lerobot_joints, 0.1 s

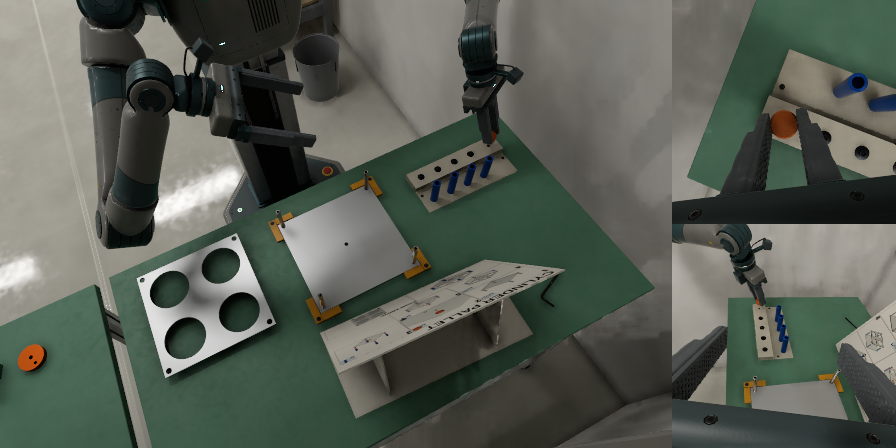R joints 47 25 -22 143 -101 88 13, 440 -3 379, 21 85 -49, 97 -24 0, 120. L joints 3 62 -12 129 -135 93 67, 468 470 68, 30 17 -94, 49 -87 0, 27. Torso joints 801. Base. Camera 1015 -162 1013, -46 15 -87, 44 90 -7
{"right_j1.pos": 47.4, "right_j2.pos": 24.5, "right_j3.pos": -22.1, "right_j4.pos": 143.4, "right_j5.pos": -100.8, "right_j6.pos": 88.5, "right_j7.pos": 12.9, "right_grip.pos": 94, "left_j1.pos": 3.0, "left_j2.pos": 62.5, "left_j3.pos": -11.6, "left_j4.pos": 128.8, "left_j5.pos": -135.3, "left_j6.pos": 93.3, "left_j7.pos": 66.8, "left_grip.pos": 21, "t1.pos": 800.6, "forward.pos": 0.0, "left.pos": 0.0, "turn_left.pos": 0.0}

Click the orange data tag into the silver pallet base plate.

{"right_j1.pos": 44.4, "right_j2.pos": 32.3, "right_j3.pos": -18.9, "right_j4.pos": 142.2, "right_j5.pos": -95.6, "right_j6.pos": 90.6, "right_j7.pos": 11.0, "right_grip.pos": 93, "left_j1.pos": 12.9, "left_j2.pos": 59.9, "left_j3.pos": -16.5, "left_j4.pos": 132.8, "left_j5.pos": -131.8, "left_j6.pos": 101.0, "left_j7.pos": 64.5, "left_grip.pos": 0, "t1.pos": 800.4, "forward.pos": 0.0, "left.pos": 0.2, "turn_left.pos": 0.0}
